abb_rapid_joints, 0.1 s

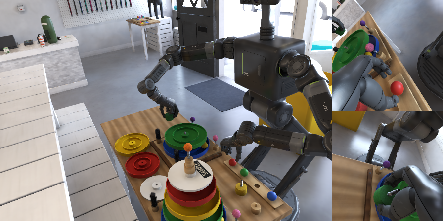R joints 83 46 -96 80 116 -96 -122, 415 -262 137, 1 0 -100, -91 41 -1, 35, tips 15 20 124, 23 71 126, 6 71 125, -10 42 56, -22 42 51. L joints 35 56 -62 123 75 -56 -38, 282 127 62, 0 0 -100, 3 100 0, 47, tips 15 -16 124, 24 -78 125, 6 -78 125, -10 -40 66, -21 -39 59. Torso joints 289. Base. Camera 890 879 845, -33 -81 -48, -90 42 -10
T_ROB_R: MoveAbsJ [82.9,45.8,-95.6,80.2,116.4,-95.9,-122.5], vmax, fine, tool0;
T_ROB_R: g_MoveTo 35.5;
T_ROB_R: Set_thumb [15.3,20.0,124.3];
T_ROB_R: Set_index [23.4,70.5,125.6];
T_ROB_R: Set_middle [6.0,70.5,125.4];
T_ROB_R: Set_ring [-10.2,41.6,56.5];
T_ROB_R: Set_little [-21.8,41.7,51.1];
T_ROB_L: MoveAbsJ [34.8,56.1,-62.3,123.3,75.0,-56.1,-38.4], vmax, fine, tool0;
T_ROB_L: g_MoveTo 46.9;
T_ROB_L: Set_thumb [15.2,-16.1,124.3];
T_ROB_L: Set_index [24.0,-77.9,125.2];
T_ROB_L: Set_middle [6.4,-78.0,125.3];
T_ROB_L: Set_ring [-9.8,-40.5,66.2];
T_ROB_L: Set_little [-21.3,-39.1,59.4];
Set_torso [288.8];
Set_base [0.0,0.0,0.0];

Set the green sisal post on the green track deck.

T_ROB_R: MoveAbsJ [85.0,37.1,-97.1,83.2,113.7,-101.7,-129.2], vmax, fine, tool0;
T_ROB_R: g_MoveTo 21.0;
T_ROB_R: Set_thumb [17.4,49.0,116.3];
T_ROB_R: Set_index [21.6,55.8,121.7];
T_ROB_R: Set_middle [5.8,56.9,121.0];
T_ROB_R: Set_ring [-9.8,43.2,55.7];
T_ROB_R: Set_little [-21.5,41.8,50.9];
T_ROB_L: MoveAbsJ [34.8,56.2,-62.2,123.3,75.1,-56.0,-38.4], vmax, fine, tool0;
T_ROB_L: g_MoveTo 47.0;
T_ROB_L: Set_thumb [15.3,-15.9,124.3];
T_ROB_L: Set_index [24.0,-78.1,125.2];
T_ROB_L: Set_middle [6.4,-78.3,125.3];
T_ROB_L: Set_ring [-9.8,-40.5,65.7];
T_ROB_L: Set_little [-21.1,-39.5,59.2];
Set_base [-0.1,0.1,0.0];
